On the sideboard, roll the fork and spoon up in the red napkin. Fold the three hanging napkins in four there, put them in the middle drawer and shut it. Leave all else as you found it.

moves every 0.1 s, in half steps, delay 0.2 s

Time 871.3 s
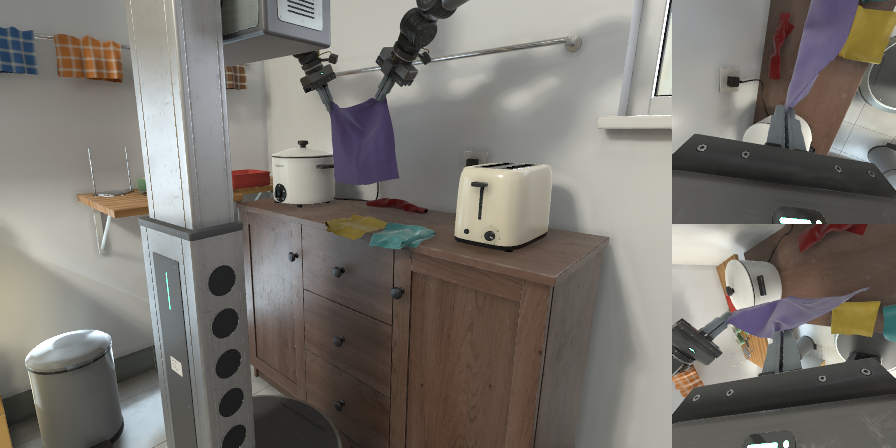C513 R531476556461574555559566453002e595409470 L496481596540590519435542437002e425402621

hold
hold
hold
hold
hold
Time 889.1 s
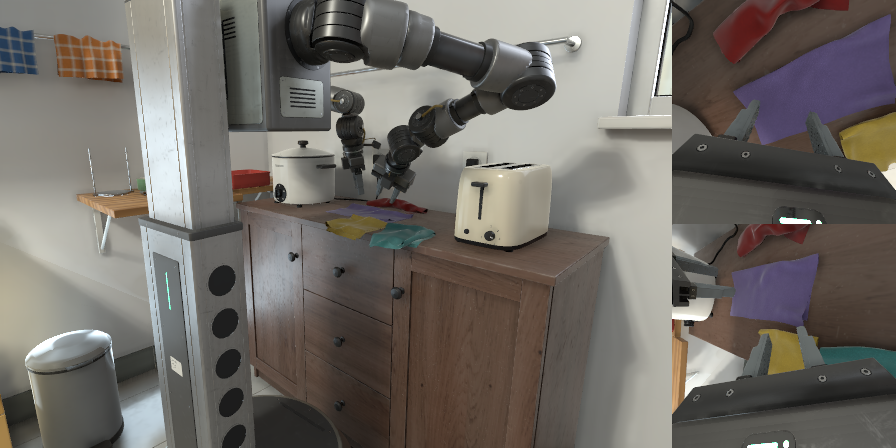C513 R536547544490572569582545466037e595473461 L521549594515597518514515402066e458461606

R489500495511504491503 L537512498489466505505
R487500494508502491500 L535514497488466504500
R487500494508502491500 L533514498488466504503
R487500494510502492500 L529516500489466505500
R487500494510504492500 L523516501489466505500e539508456
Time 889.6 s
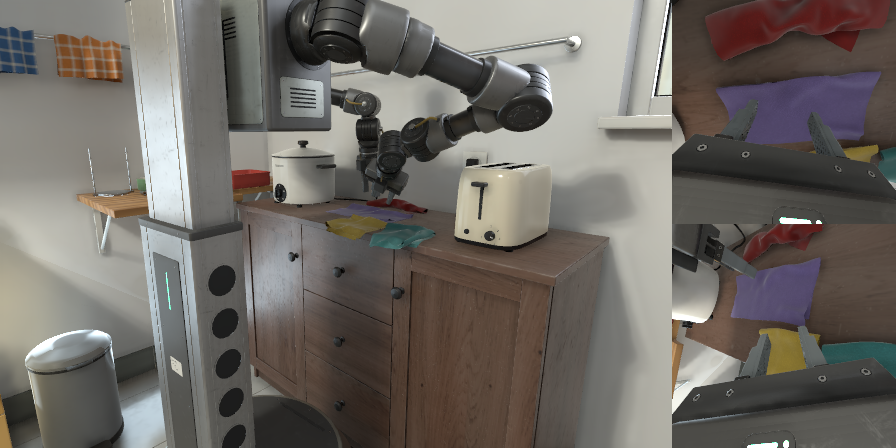C513 R533547542498567575585540467040e593483457 L531552594506599509544506410074e470464597

R487500494510504492500 L516516498489466505500e531502460
R489502495509504489500 L512516501491468503500e525506466
R489500495509502489500 L507518500494480501500e517510478
R492500494508504491500 L503520502497492501503
R495500497506504494500 L501522503
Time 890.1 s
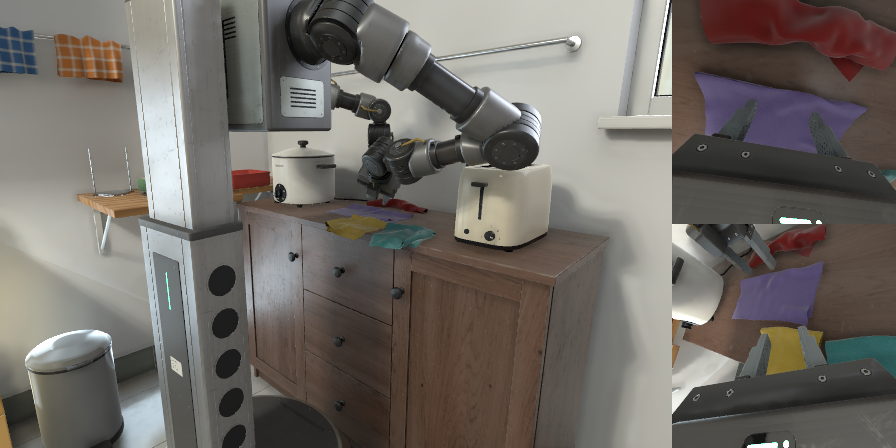C513 R530547540505561579587536467040e585502448 L536557594500600500569500427074e479466586

L499522502
R502500501 L500524500
L500526500
L500516500
L500504500
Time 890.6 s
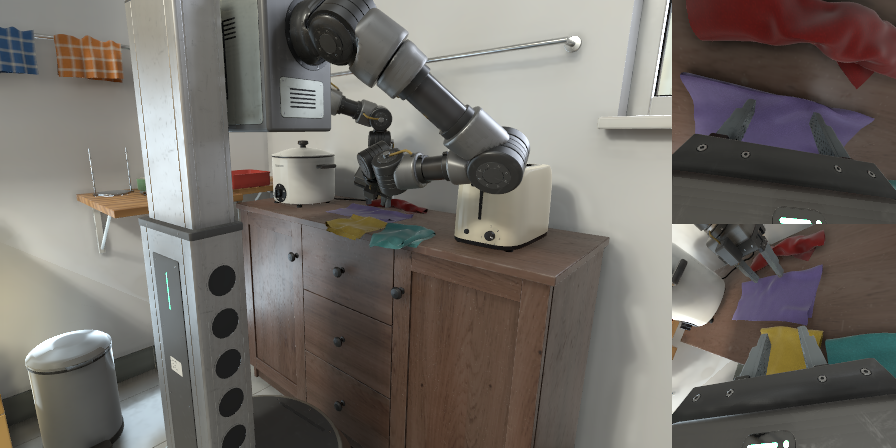C513 R529547539508558581588534467040e578513443 L536563594500600500570500429077e481470583

hold
hold
L502506501
L507514500
L508516498
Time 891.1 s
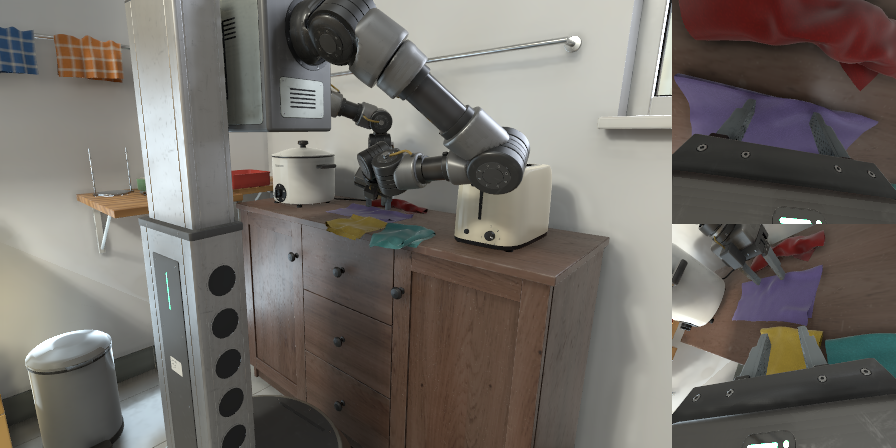C513 R529547539508558581588534467040e578513443 L536564594500600500570500429077e482472581

L504510501
L502504501
L499504502
L499504502
L500504500
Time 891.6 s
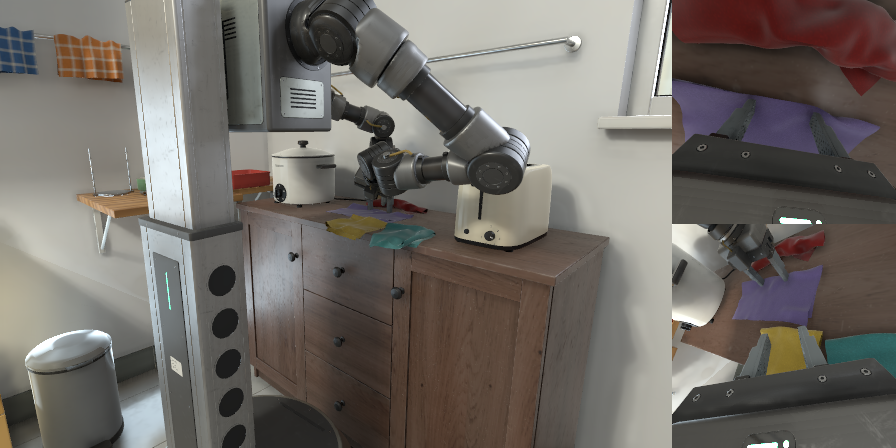C513 R529547539508558581588535467040e578513443 L538567594500600500570500428077e484474577

L501504498
L500504500
L500504500
hold
L498504499500500500490
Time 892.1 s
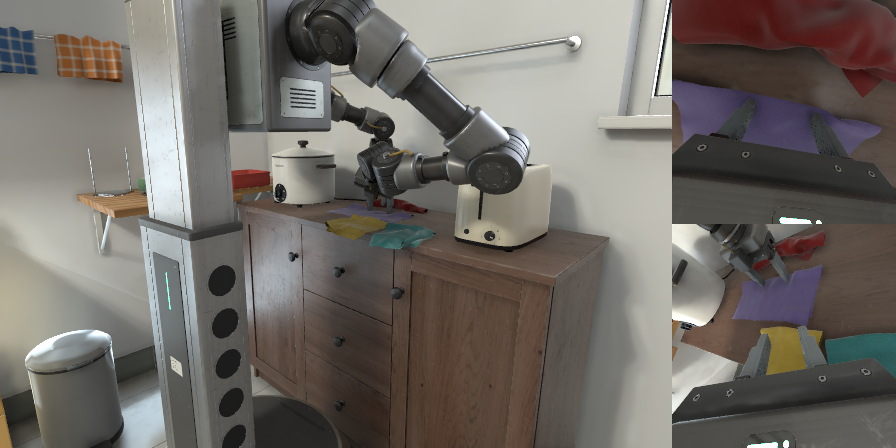C513 R529547539508557581588534467040e578513443 L538568594500600500570500429077e484475576

L498504499500500500490
hold
hold
L500504500500500500493
hold
hold
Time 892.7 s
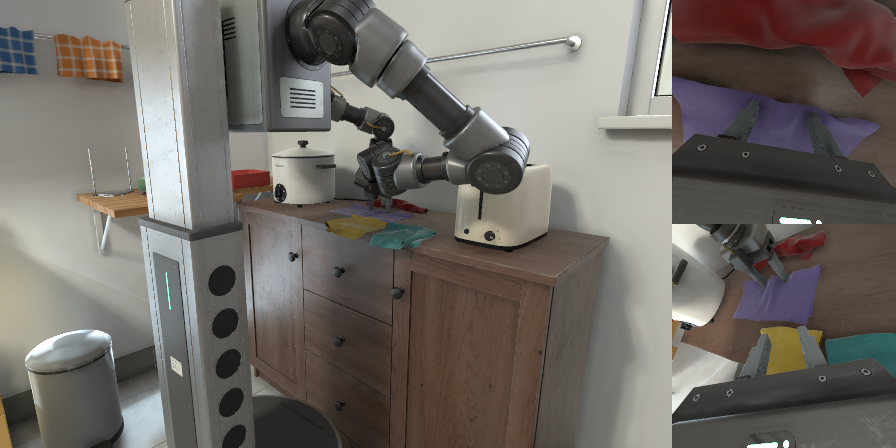C513 R529547539508557581588534467040e578513443 L538568594500600500570500429067e484475576

hold
L500504500500500500492
hold
hold
hold
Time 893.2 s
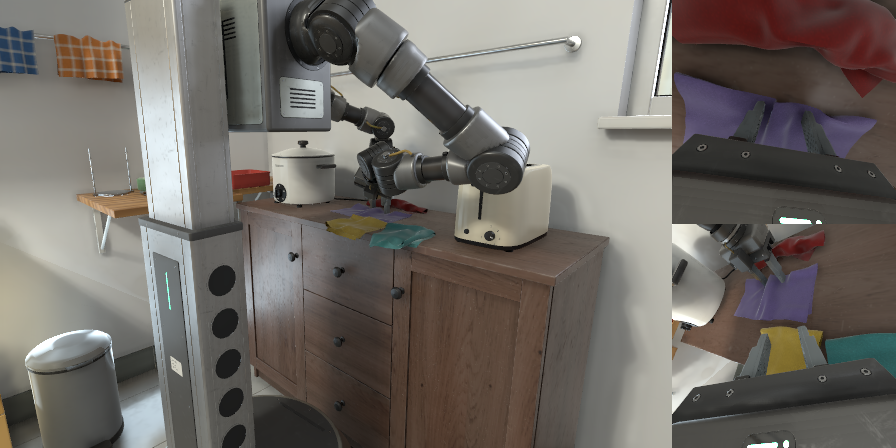C513 R529547539508557581588534467040e578513443 L538568594500600500570500429052e484475576

L498504499500500500491
hold
hold
hold
L499504502500500500492
hold
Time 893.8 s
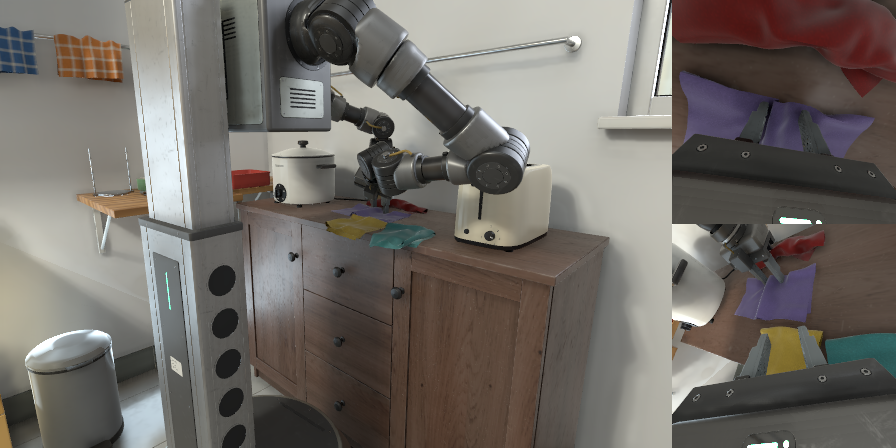C513 R529547539508558581588534467040e578513443 L538568594500600500570500429044e484475576

hold
hold
L498504499500500500492
hold
hold
hold
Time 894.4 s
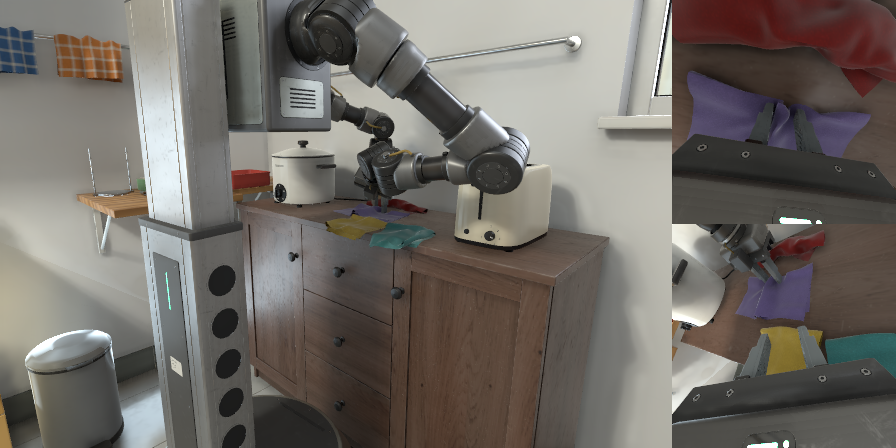C513 R529547539508557581588534467040e578513443 L538568594500600500570500429028e484475577

L499504502502500501492
hold
hold
hold
L499506502500500500491
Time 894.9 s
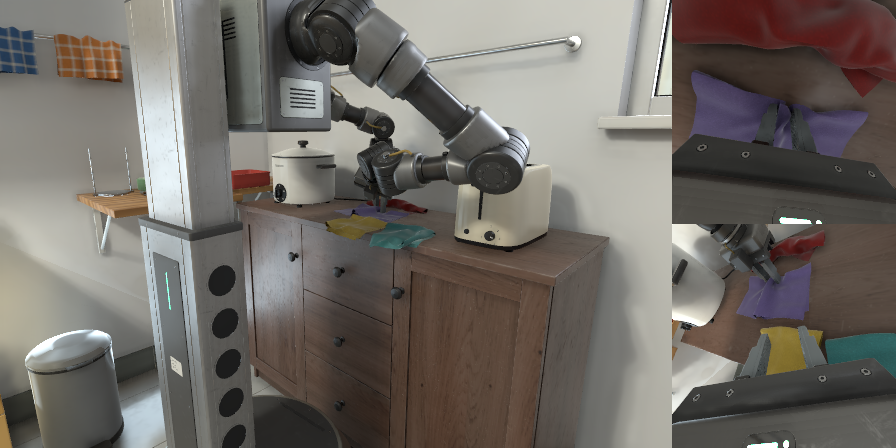C513 R529547539508557581588534467040e578513443 L538568594500600501570501429020e484475576

hold
L497504501
hold
hold
hold
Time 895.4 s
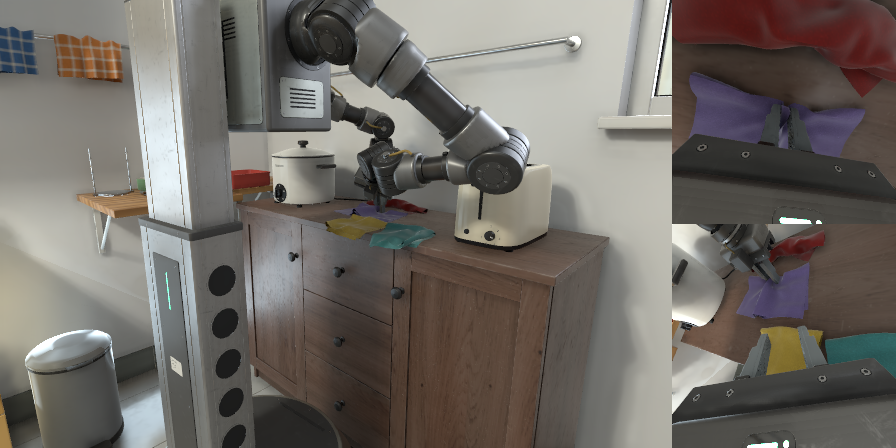C513 R529547539508557581588534467040e578513443 L538568594500600501570500428012e484475576

L497504501500500500497
hold
L499504502499500502497
hold
hold
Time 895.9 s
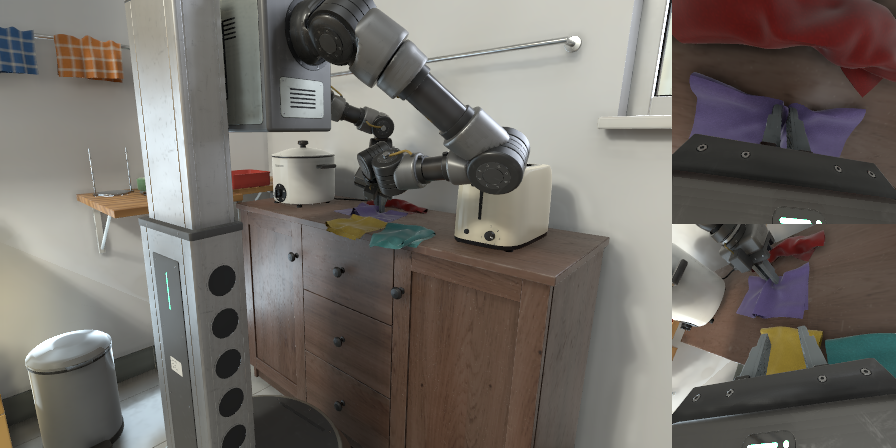C513 R529547539508557581588534467040e578513443 L538568594500600500570500428006e484475577

hold
L498504499500500500497
hold
hold
hold
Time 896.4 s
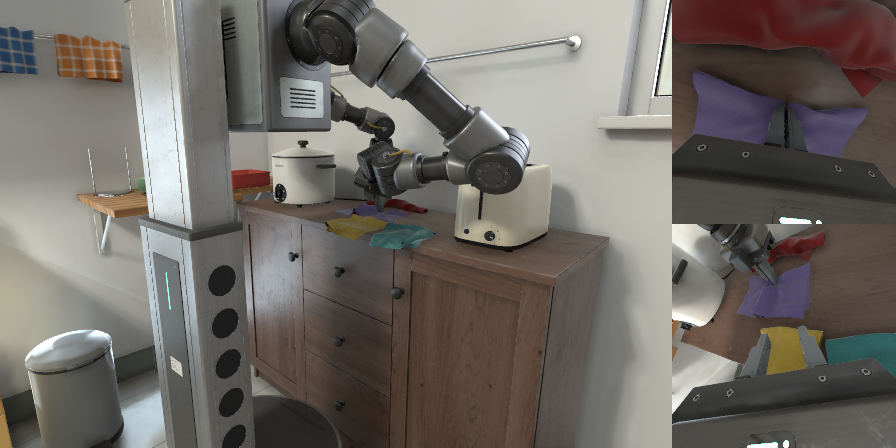C513 R529547539508557581588534467040e578513443 L538568594500600500570500429003e484475575

L500496500
L500490500500500500506
L500486500
L498484499
L498482499
L500484500
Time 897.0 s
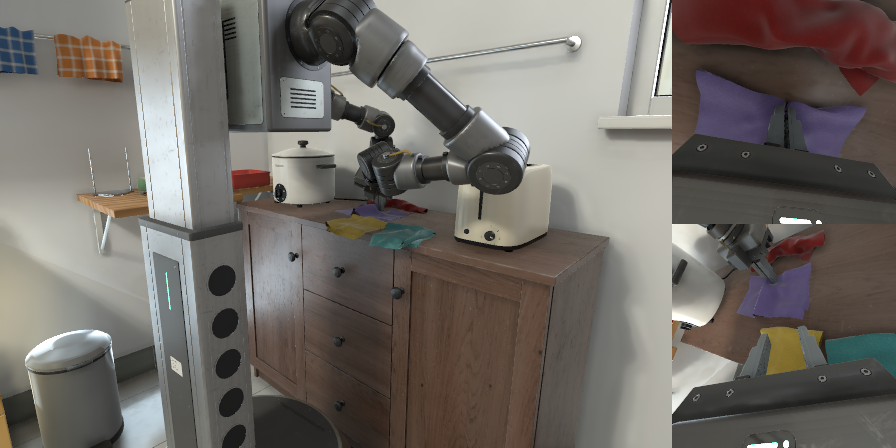C513 R529547539508558581588535467040e578513443 L538566594500600500570500428003e484474577

L499490502
hold
L500500500
hold
hold
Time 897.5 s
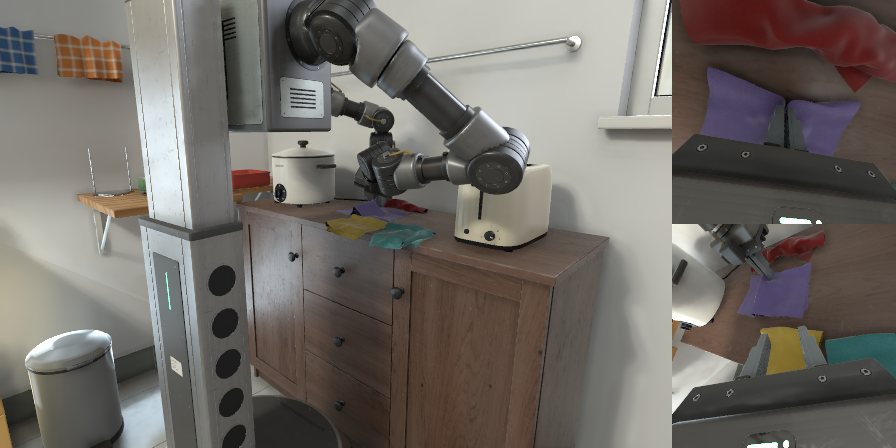C513 R529547539508558581588535467040e578513443 L538563594500600500570500429003e483472580

L498502499500500500521
L498504499500500500540
L494504498500500500539
L490502493500500500529
L483500489
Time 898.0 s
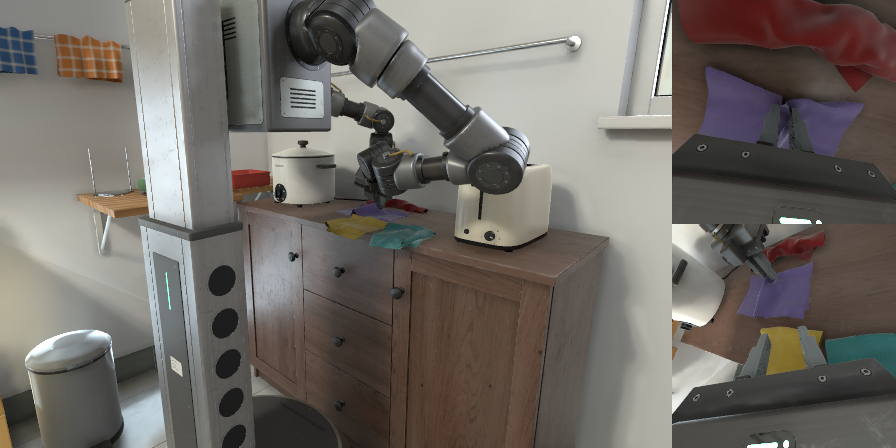C513 R529547539508558581588534467040e578513443 L537564594500600500570500429021e483472579

L479500484498500499504
L474500481
L471502478500500500504
L473504480
L479506481
